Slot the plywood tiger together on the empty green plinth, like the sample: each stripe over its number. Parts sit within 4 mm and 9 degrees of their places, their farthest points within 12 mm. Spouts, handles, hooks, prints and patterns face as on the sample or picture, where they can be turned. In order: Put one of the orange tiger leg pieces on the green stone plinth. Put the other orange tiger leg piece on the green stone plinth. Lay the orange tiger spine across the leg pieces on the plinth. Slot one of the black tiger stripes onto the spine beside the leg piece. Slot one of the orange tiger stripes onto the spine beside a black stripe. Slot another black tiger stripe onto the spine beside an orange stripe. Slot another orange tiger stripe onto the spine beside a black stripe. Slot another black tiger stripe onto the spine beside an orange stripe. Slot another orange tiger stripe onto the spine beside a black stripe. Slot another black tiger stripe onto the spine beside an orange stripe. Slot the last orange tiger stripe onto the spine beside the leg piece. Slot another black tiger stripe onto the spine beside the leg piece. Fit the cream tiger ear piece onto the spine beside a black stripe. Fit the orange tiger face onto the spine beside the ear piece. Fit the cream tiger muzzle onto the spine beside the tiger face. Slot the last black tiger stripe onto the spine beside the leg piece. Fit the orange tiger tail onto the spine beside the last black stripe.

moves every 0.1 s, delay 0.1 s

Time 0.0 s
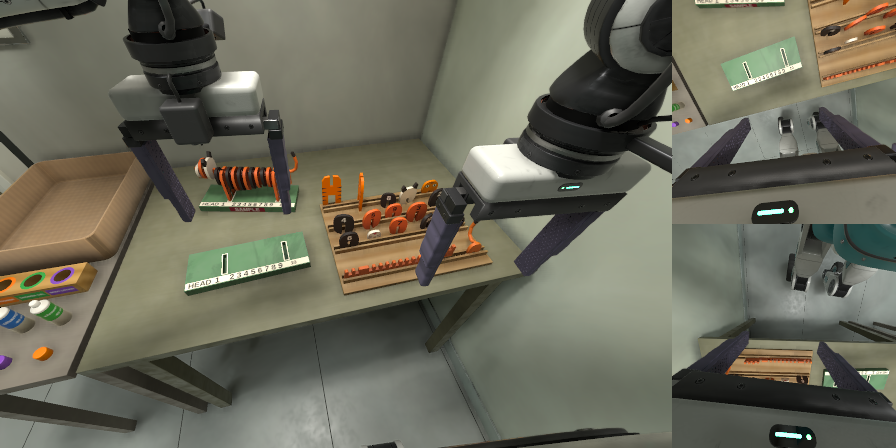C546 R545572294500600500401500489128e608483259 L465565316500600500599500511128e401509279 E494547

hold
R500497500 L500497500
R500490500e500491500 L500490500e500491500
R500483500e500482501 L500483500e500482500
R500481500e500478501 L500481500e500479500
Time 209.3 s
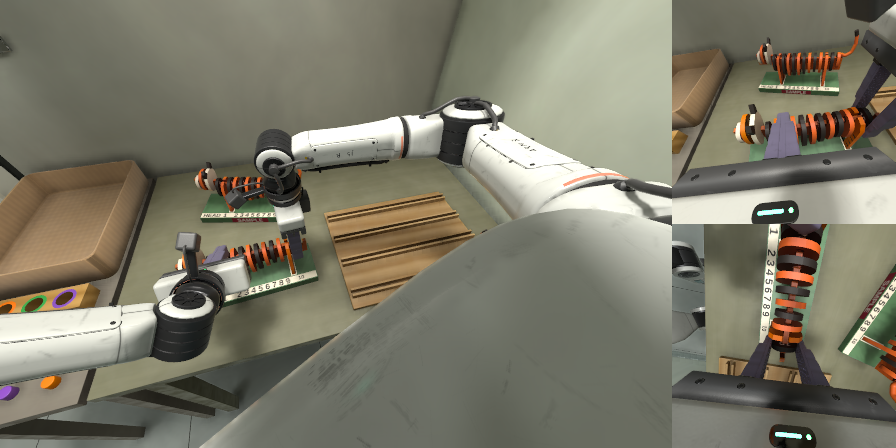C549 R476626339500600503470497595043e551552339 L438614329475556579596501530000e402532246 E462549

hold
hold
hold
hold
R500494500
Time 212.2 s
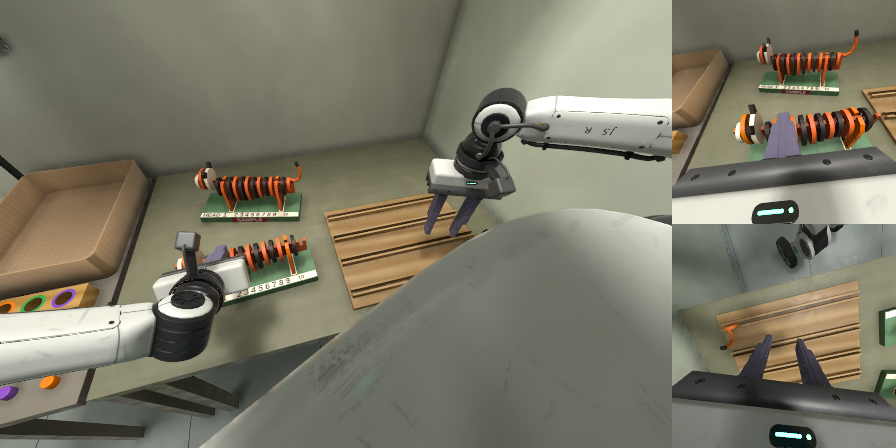C549 R561612339499600501400499510045e620532297 L439614329475556579596501529000e402532246 E462549

R542502501500482499500
R546502502500483499500e509494470
R548502502500485499500e507497472
R542504501500490499500
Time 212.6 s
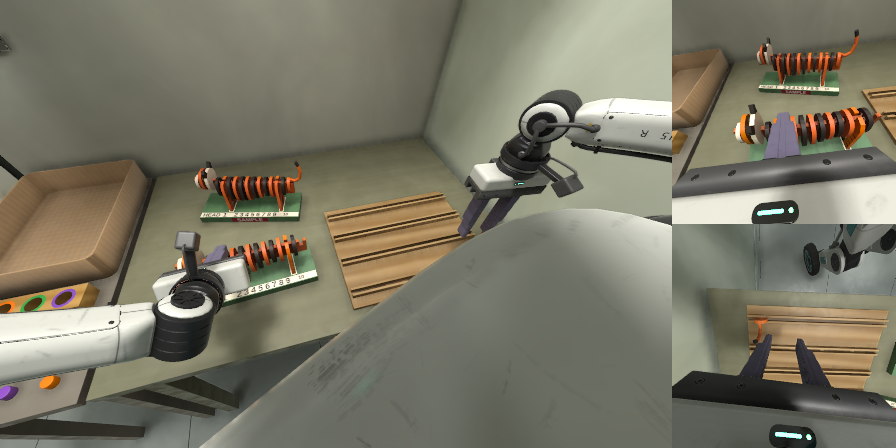C549 R584612340499600500402500481045e626527280 L439614329475556579596501529000e402532246 E462549

R532507501500494499500
R521509501
R511509501
R504505500
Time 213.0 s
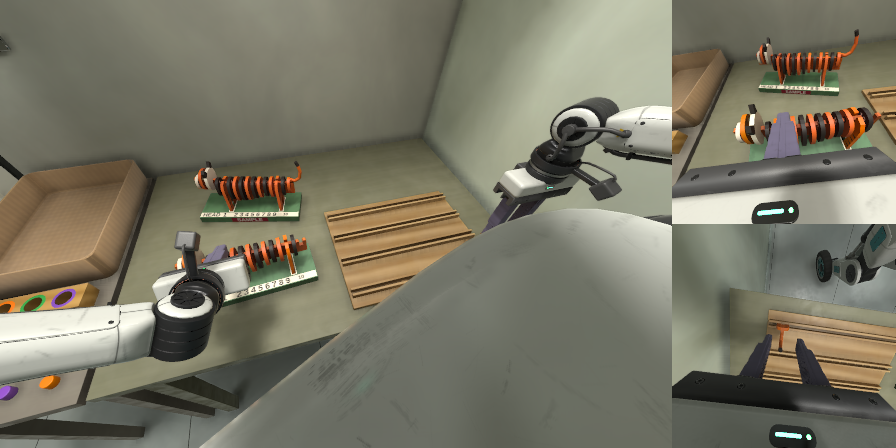C549 R594616340500600500403500476045e627526276 L439614329475556579596501529000e402532246 E462549

hold
hold
hold
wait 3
R500508501499500500500
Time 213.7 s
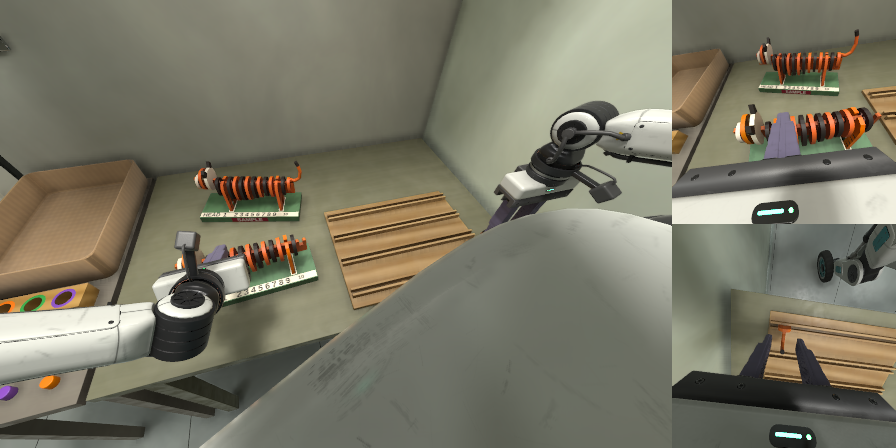C549 R595616340500600500403500476045e627526276 L438614329475556579596501530000e402532246 E462549

R500515500498500500500
R500522499496500499500
R500526499494500498500
R500528498493499498500e494509525
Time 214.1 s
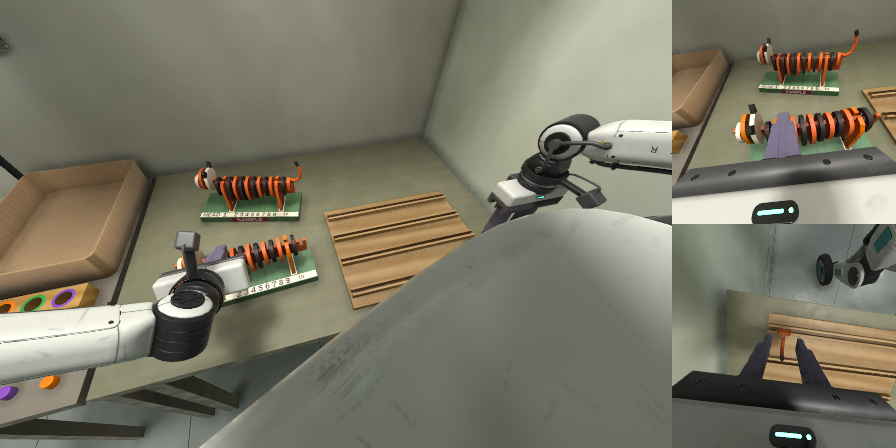C549 R595625339502600494403500476045e625527283 L439614329475556579596501530000e402532246 E462549

R500527498493499498500
R501525500
R500523500499500499500
R500518500
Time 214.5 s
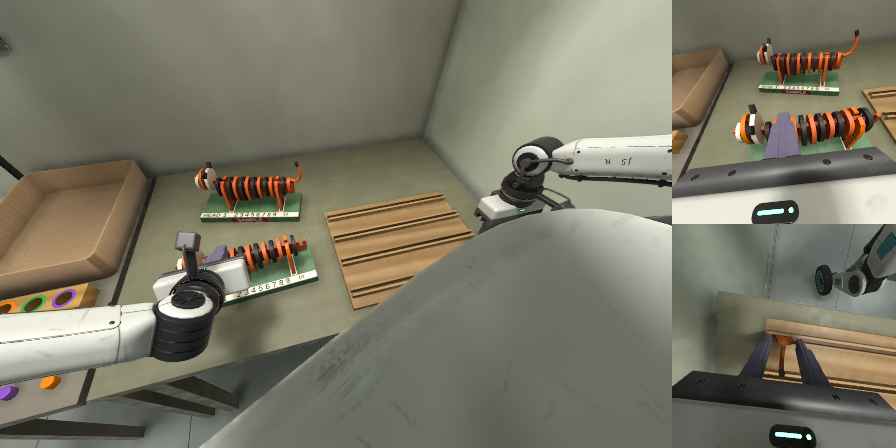C549 R595637339504599488403500475045e623530291 L438614329475556579596501530000e402532246 E462549

R500512500500500500500
hold
R500501500
hold
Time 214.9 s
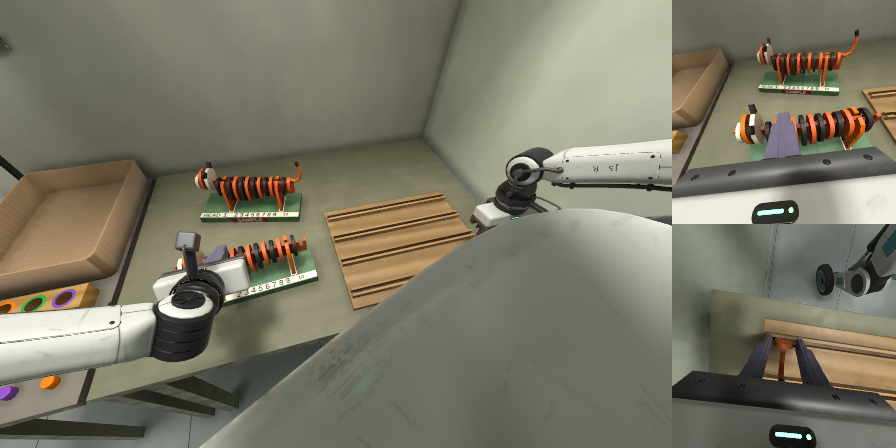C549 R595640339504599488403500475045e622531293 L438614329475556579596501530000e402532246 E462549

R500500500500500500460
R500500500500500500460
R500500501500500500460
hold
R499500500500500500460
R499500500500500500490
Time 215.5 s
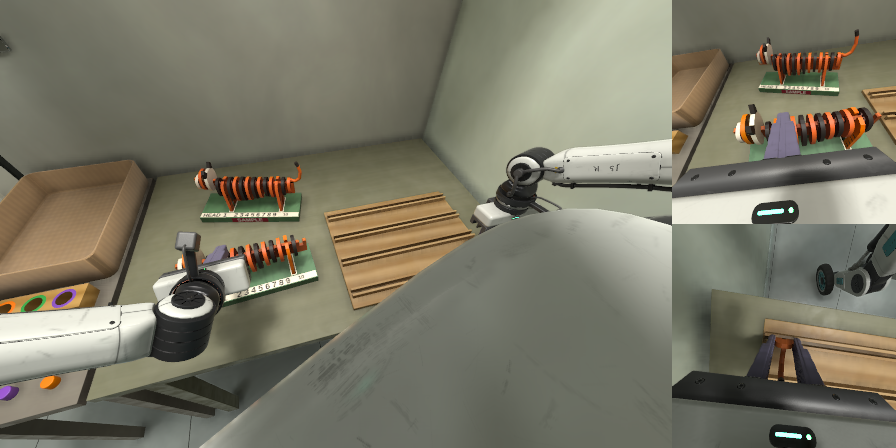C549 R595640339503599488403500475033e622531293 L438614329475556579596501530000e402532246 E462549

R500500500500500500490
R500501500499500500490
hold
hold
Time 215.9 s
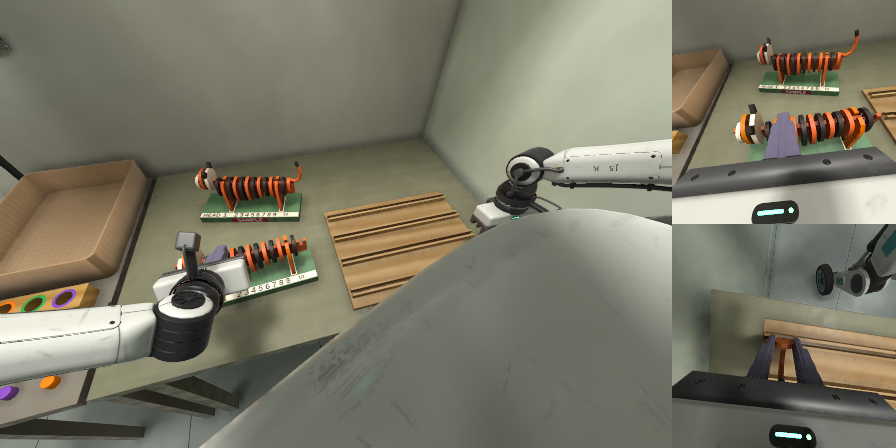C549 R595640339503599488403500475033e622531293 L438614329475556579596501530000e402532246 E462549

R500500500500500500500
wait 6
R500493499
R499486499
R496479500
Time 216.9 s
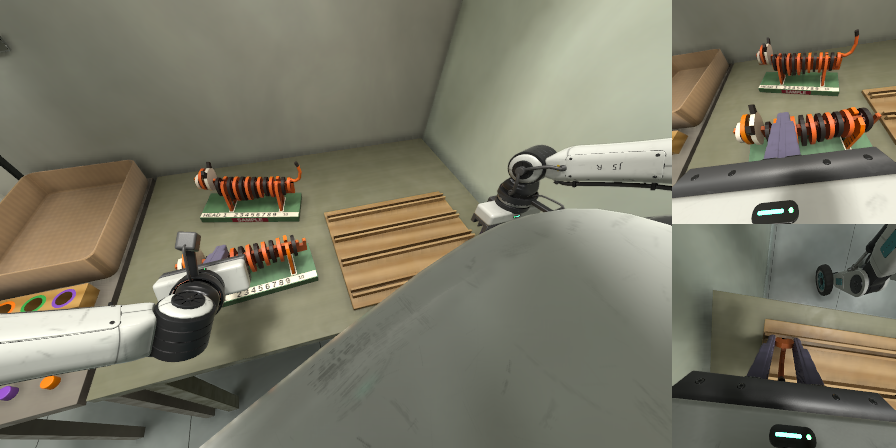C549 R595637338503599488403500475033e623530291 L438614329475556579596501530000e402532246 E462549

R490473501500502500500e504501490
R476472501500505500500
R463475501500509500500
R458481500500513500500
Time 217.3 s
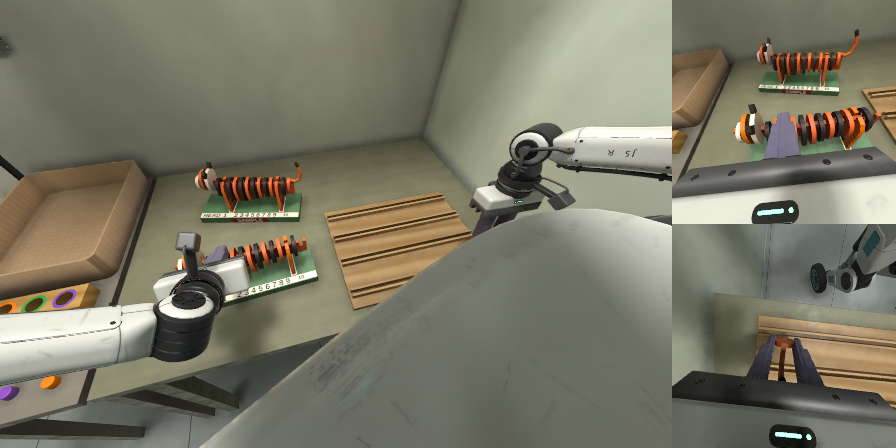C549 R585625339503599488401501483033e623531290 L438614329475556579596501530000e402532246 E462549

R458487500501515501500
R460491500502516501500
R461493501501517501500
R462494501501517501500
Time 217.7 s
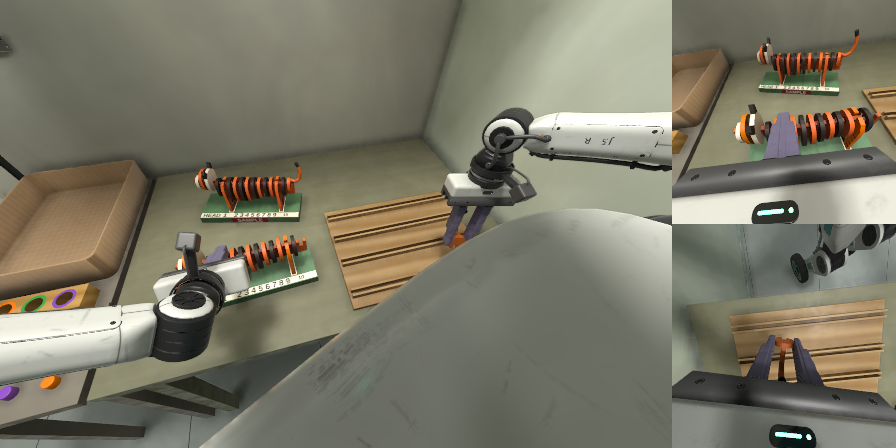C549 R567620339499599490400500507033e620532297 L438614329475556579596501530000e402532246 E462549

R462494501501517501500
R462494501502517501500
R462494501502517500500
R463495501501517500500
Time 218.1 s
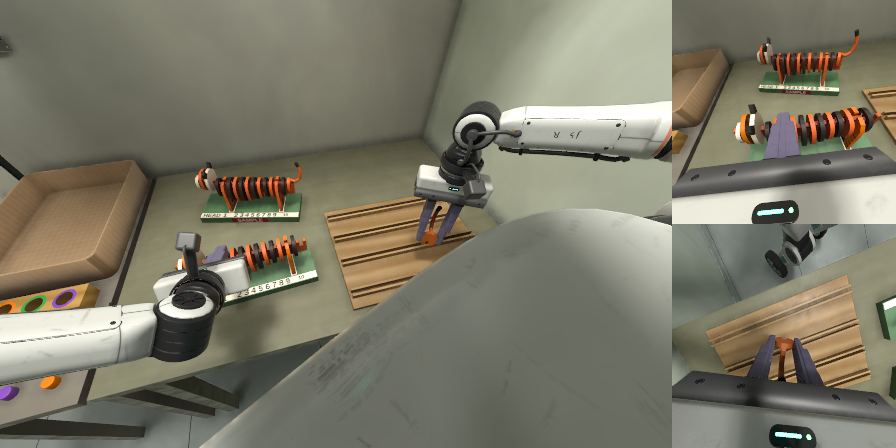C549 R552618339497600493404499530033e617534303 L438614329475556579596501530000e402532246 E462549

R463495501501517501500
R463494501502517500500
R463494501502517500500
R463495501501517500500
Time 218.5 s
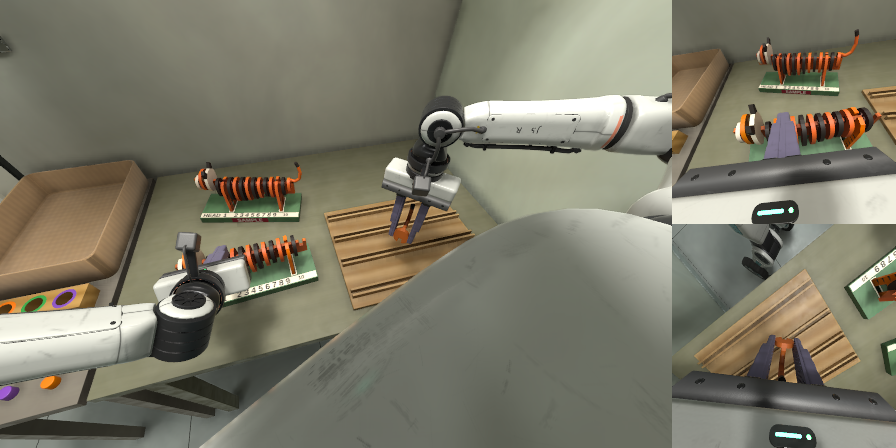C549 R534615339495600497417498556033e607537316 L438614329475556579596501530000e402532246 E462549

R463495501501517500500
R463494501501517500500
R463494500501517500500
R463495501502517499500e468501522
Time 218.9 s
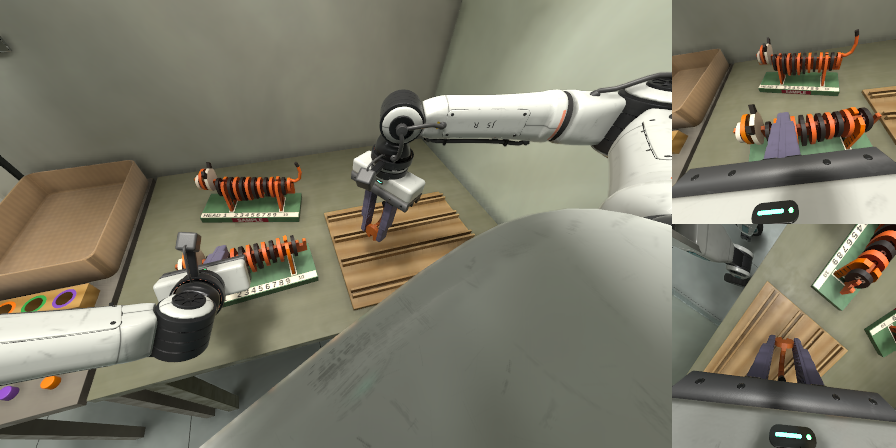C549 R517612339495600499434498575033e594540327 L438614329475556579596501530000e402532246 E462549

R463495501502517499500
R463494501501517499500
R462494501501516500500
R457494501501515500500
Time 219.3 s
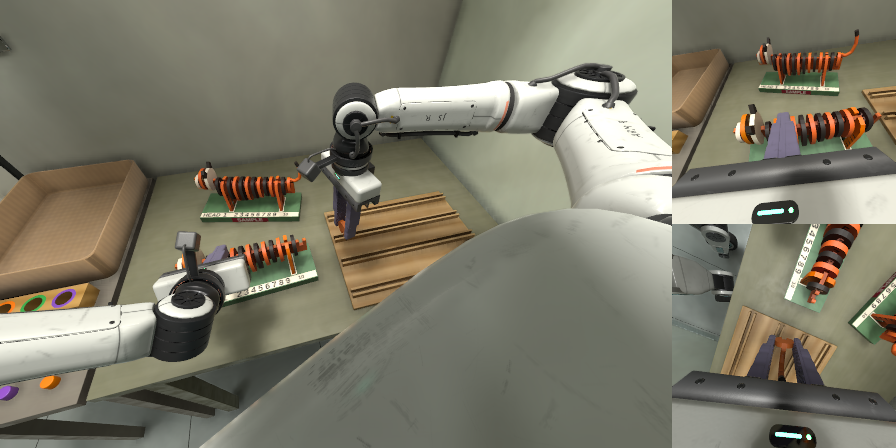C549 R501609340497600502456497590033e578540336 L439614329475556579596501530000e402532246 E462549

R454494500501514499500
R459497500501509499500
R468501500501504500500
R480505500500502501500
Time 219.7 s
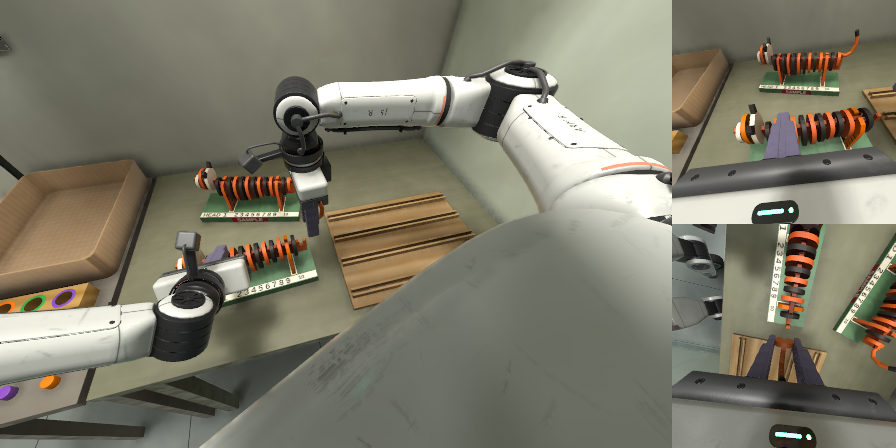C549 R483608340499600503469497595033e559541340 L439614329475556579596501530000e402532246 E462549

R489507501
R495505501
hold
R500501500
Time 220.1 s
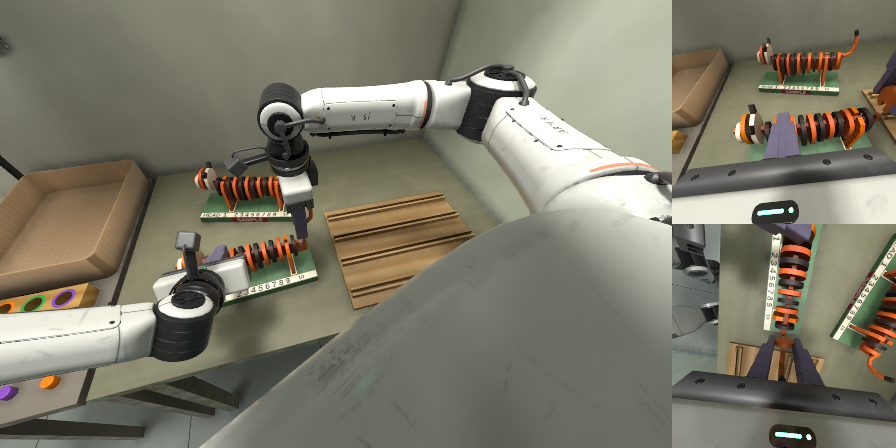C549 R480610340499600503470496595033e556542340 L439614329475556579596501530000e402532246 E462549

hold
hold
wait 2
R499506501498500504500
R498513500496500509500
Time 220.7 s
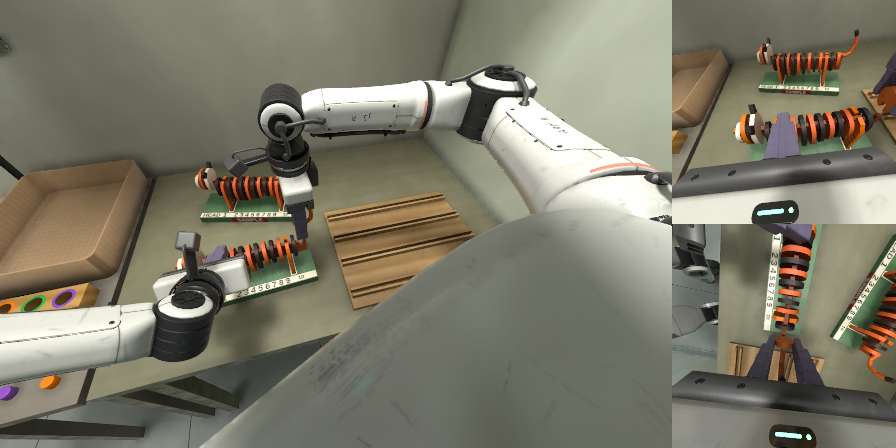C549 R480610340498600503470496595033e556542340 L439614329475556579596501529000e402532246 E462549

R499518500496500508500
R499520500497499504500
R499522500499499502500
R500522500
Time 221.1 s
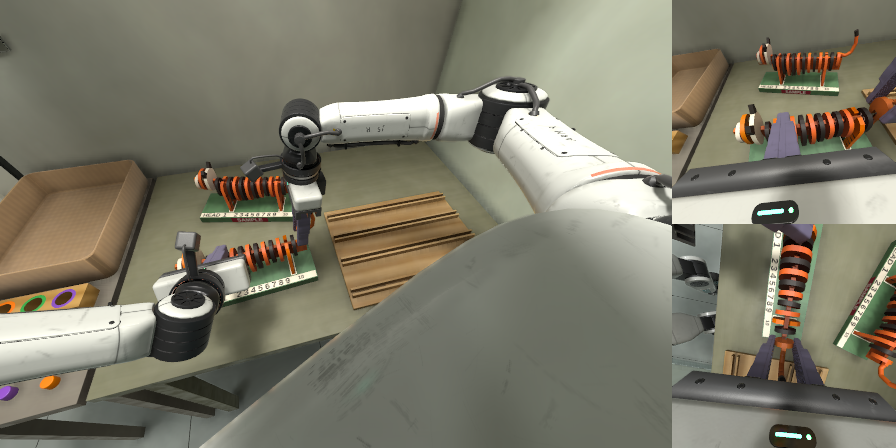C549 R480618339488599498469498595033e563547339 L438614329475556579596501529000e402532246 E462549

R500519500
R500516500
R500510500
hold
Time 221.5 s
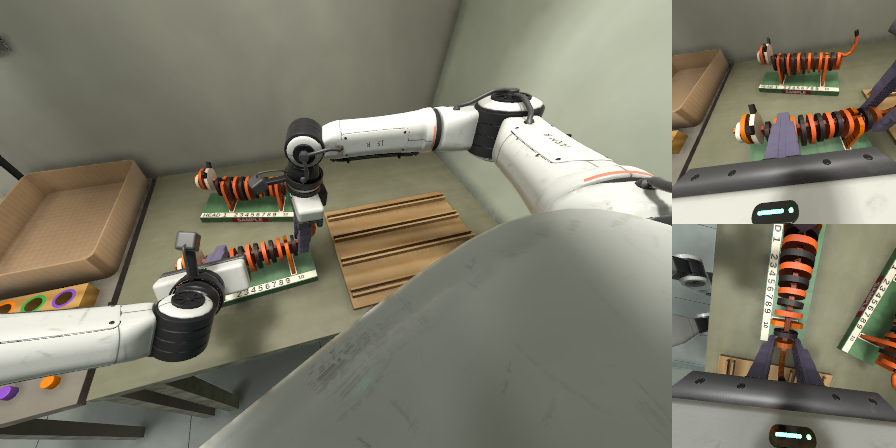C549 R479623340487599498469498595033e563549339 L438614329475556579596501530000e402532246 E462549

hold
R501504500499500499510e498496501
R501501500e499496501
hold
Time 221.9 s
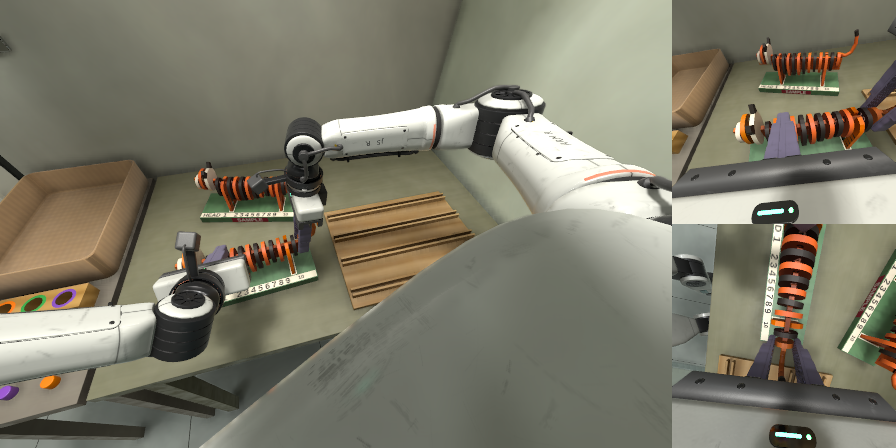C549 R480623340488599498469498595033e562548339 L439614329475556579596501529000e402532246 E462549

hold
R500499501
hold
hold
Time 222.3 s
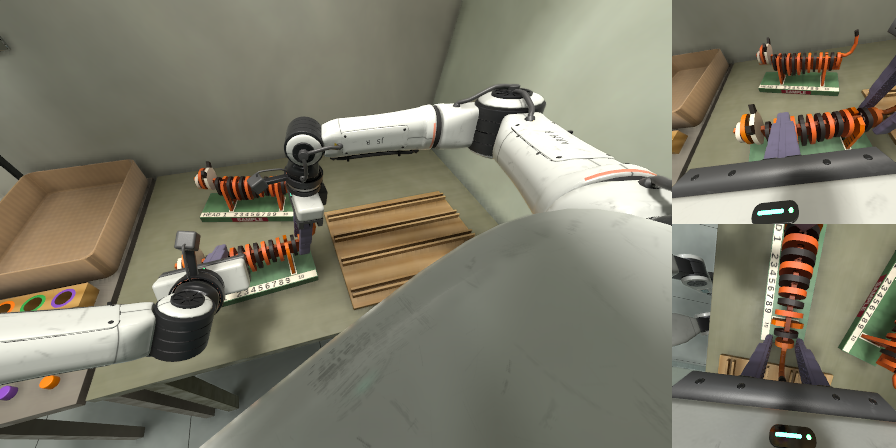C549 R480623339488599498469499595043e562547339 L439613329475556579596501529000e402532246 E462549

hold
R500494500 L500499499
R500486500 L500492498
R499476500 L499482493
R500467500 L499477484500500500540
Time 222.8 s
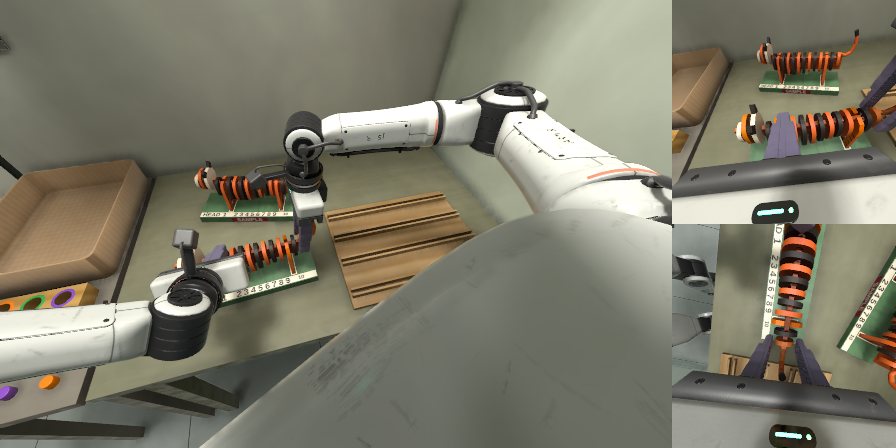C549 R480620339488599498469499595043e563546339 L439612328475558578596501530000e402530245 E462549

R500459500 L498477471500500500540
R501455500 L498480461500500500540
R506460499 L497483459500500500540
R515468498 L497486463500500500540
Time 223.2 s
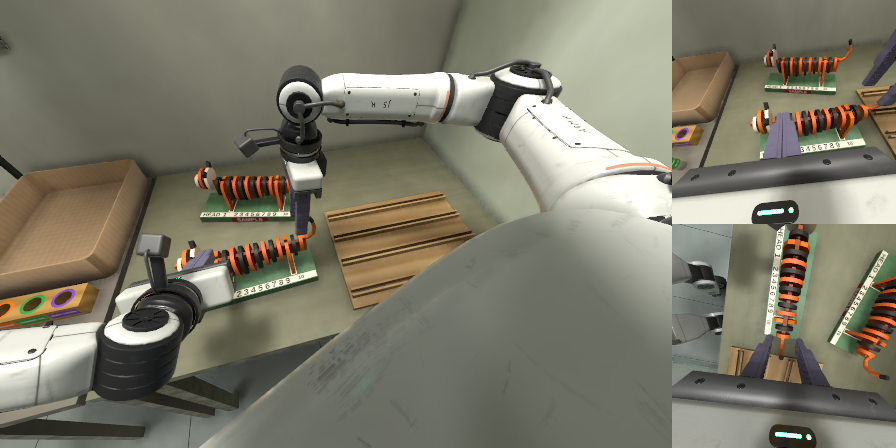C549 R480600339488599498469498595043e564538339 L438601313476558578596501529021e395521236 E462549

R529476498 L498490474
R541482497 L498494484500499500500
R542488497 L499498492
R538493496
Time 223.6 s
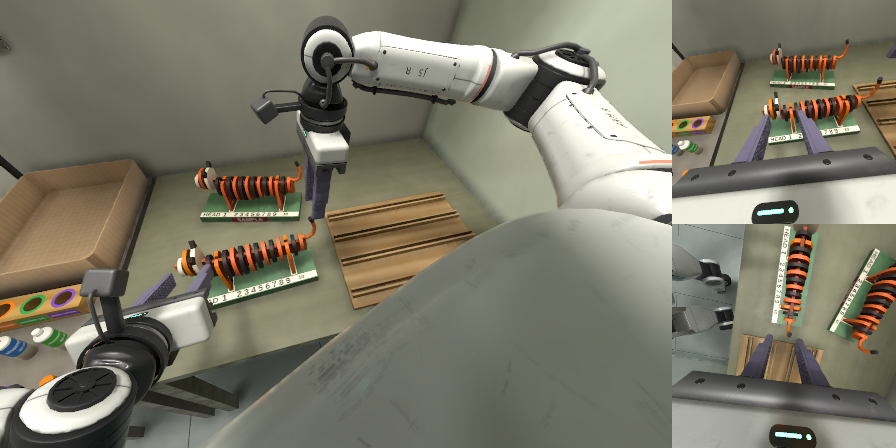C549 R494590338488599498469498595043e579535335 L437597303476558578596500529050e392519231 E462549

R528495497 L500500500
R518497499
R508499500
R502500500
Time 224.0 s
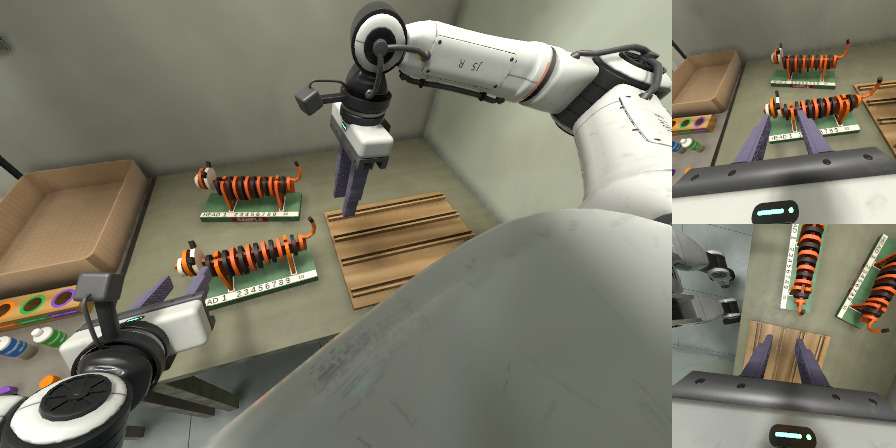C549 R505588337488599498469498595043e587535332 L437597303475558578595501530050e392519231 E462549

hold
hold
hold
hold
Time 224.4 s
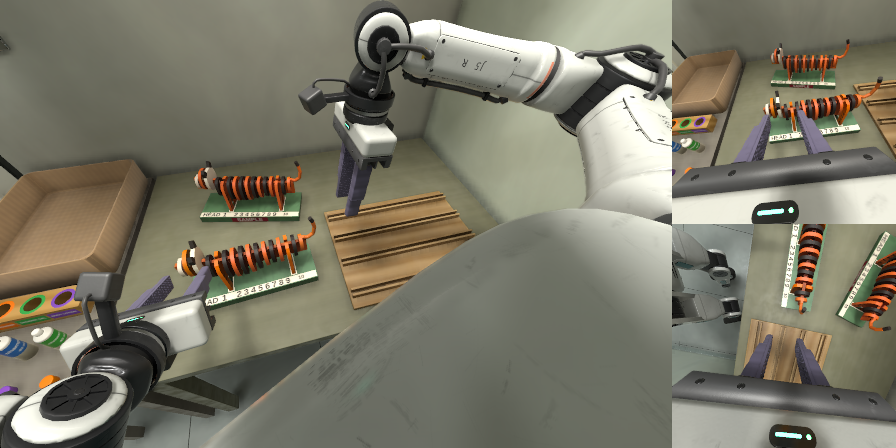C549 R505588337488599498469499595043e587535331 L437597303475558578595501530050e392519231 E462549

hold
hold
hold
hold
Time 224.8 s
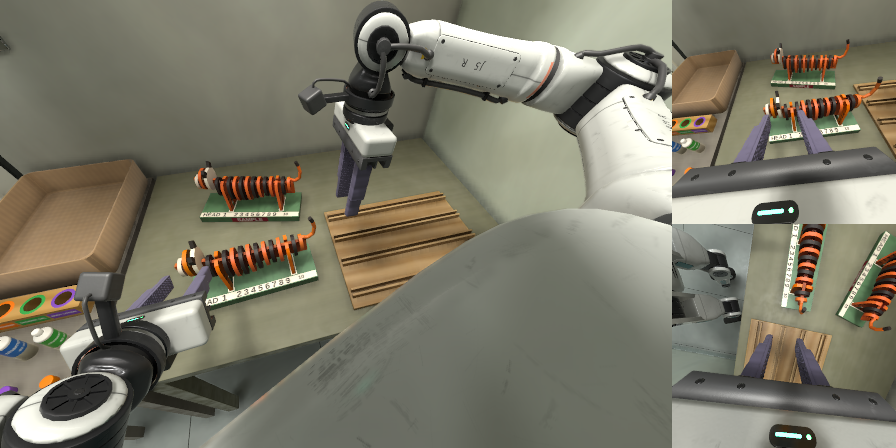C549 R505588337488599498469499595043e587535331 L437597303475558578595501530050e392519231 E462549

done
